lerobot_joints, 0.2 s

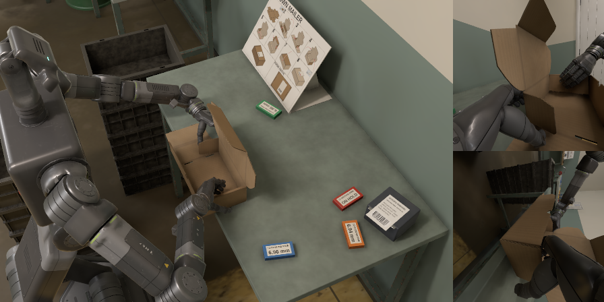R joints 42 48 -83 112 7 -31 -11, 427 -98 45, 73 -6 -68, 2 100 -7, 69, tips 15 5 125, 21 89 125, 4 90 125, -13 89 122, -27 88 109. L joints 40 29 -50 44 135 -65 -73, 498 139 29, -19 -70 -69, -62 63 -47, 70, tips 24 -6 122, 21 -91 126, 4 -90 125, -12 -91 122, -27 -91 108. Torso joints 373. Base. Camera 72 -1005 1415, 25 60 -76, 91 -41 -3
{"right_j1.pos": 42.2, "right_j2.pos": 47.8, "right_j3.pos": -83.2, "right_j4.pos": 112.4, "right_j5.pos": 7.1, "right_j6.pos": -31.3, "right_j7.pos": -11.4, "right_grip.pos": 72, "right_thumb_x.pos": 15.3, "right_thumb_y.pos": 4.9, "right_thumb_z.pos": 124.6, "right_index_x.pos": 20.8, "right_index_y.pos": 88.8, "right_index_z.pos": 125.3, "right_middle_x.pos": 4.4, "right_middle_y.pos": 89.6, "right_middle_z.pos": 125.5, "right_ring_x.pos": -12.6, "right_ring_y.pos": 89.4, "right_ring_z.pos": 121.6, "right_little_x.pos": -26.9, "right_little_y.pos": 88.0, "right_little_z.pos": 109.5, "left_j1.pos": 39.7, "left_j2.pos": 28.7, "left_j3.pos": -49.6, "left_j4.pos": 44.3, "left_j5.pos": 135.2, "left_j6.pos": -64.9, "left_j7.pos": -73.5, "left_grip.pos": 73, "left_thumb_x.pos": 24.5, "left_thumb_y.pos": -5.7, "left_thumb_z.pos": 121.9, "left_index_x.pos": 21.2, "left_index_y.pos": -90.7, "left_index_z.pos": 125.7, "left_middle_x.pos": 3.7, "left_middle_y.pos": -90.4, "left_middle_z.pos": 124.9, "left_ring_x.pos": -12.4, "left_ring_y.pos": -91.3, "left_ring_z.pos": 121.6, "left_little_x.pos": -27.1, "left_little_y.pos": -91.4, "left_little_z.pos": 108.4, "t1.pos": 372.9, "forward.pos": 0.0, "left.pos": 0.0, "turn_left.pos": 0.0}

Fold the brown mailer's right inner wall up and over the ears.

{"right_j1.pos": 42.4, "right_j2.pos": 47.9, "right_j3.pos": -83.3, "right_j4.pos": 112.4, "right_j5.pos": 7.3, "right_j6.pos": -31.3, "right_j7.pos": -11.5, "right_grip.pos": 70, "right_thumb_x.pos": 15.3, "right_thumb_y.pos": 5.0, "right_thumb_z.pos": 124.7, "right_index_x.pos": 21.0, "right_index_y.pos": 85.0, "right_index_z.pos": 125.5, "right_middle_x.pos": 4.4, "right_middle_y.pos": 89.6, "right_middle_z.pos": 125.5, "right_ring_x.pos": -12.6, "right_ring_y.pos": 90.1, "right_ring_z.pos": 121.6, "right_little_x.pos": -27.6, "right_little_y.pos": 90.4, "right_little_z.pos": 108.5, "left_j1.pos": 38.8, "left_j2.pos": 27.8, "left_j3.pos": -49.1, "left_j4.pos": 42.7, "left_j5.pos": 135.4, "left_j6.pos": -65.4, "left_j7.pos": -76.2, "left_grip.pos": 85, "left_thumb_x.pos": 11.6, "left_thumb_y.pos": 7.5, "left_thumb_z.pos": 119.9, "left_index_x.pos": 21.2, "left_index_y.pos": -87.7, "left_index_z.pos": 124.8, "left_middle_x.pos": 4.1, "left_middle_y.pos": -90.4, "left_middle_z.pos": 125.0, "left_ring_x.pos": -12.4, "left_ring_y.pos": -91.6, "left_ring_z.pos": 121.6, "left_little_x.pos": -28.0, "left_little_y.pos": -92.3, "left_little_z.pos": 107.9, "t1.pos": 372.5, "forward.pos": 0.0, "left.pos": -0.2, "turn_left.pos": 0.0}
